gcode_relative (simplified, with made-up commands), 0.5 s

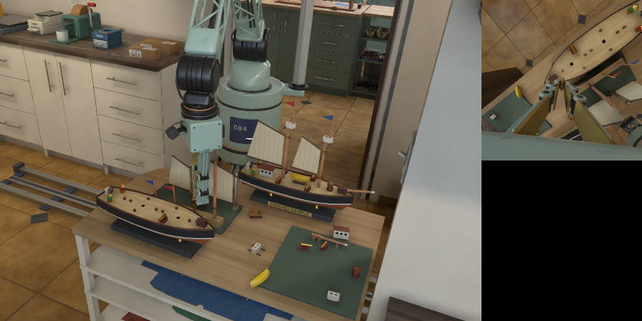R 861 -14 979, -2 1 -100, -86 -51 1, 14. Base. Camera 1815 217 1635, -87 -12 -49, -16 99 4

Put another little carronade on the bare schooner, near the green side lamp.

G91 G1 X10.2 Y-115.4 Z10.5 A0.1 B-0.2 C29.9 S0.4
